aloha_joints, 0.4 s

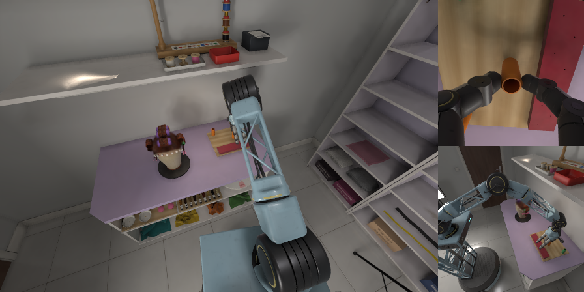R joints -6 62 -19 70 22 51 150, 895 -62 91, 1 0 -100, -98 -21 -1, 22, tips 0 -23 175, 30 115 165, 0 22 177, -30 113 167. Torso joints 547. Base. Camera 19 191 937, 66 -10 -74, -15 -99 0
[-0.109, 1.084, -0.335, 1.221, 0.386, 0.887, 2.626, 0.14, 0.000, -0.023, 0.175, 0.030, 0.115, 0.165, 0.000, 0.022, 0.177, -0.030, 0.113, 0.167, 0.547, 0.000, 0.000, 0.000]

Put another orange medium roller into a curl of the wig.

[-0.169, 0.913, -0.319, 1.486, 0.401, 0.595, 2.544, 0.04, 0.000, -0.011, 0.171, 0.030, 0.103, 0.173, 0.000, 0.004, 0.171, -0.030, 0.106, 0.171, 0.547, 0.000, 0.000, 0.000]
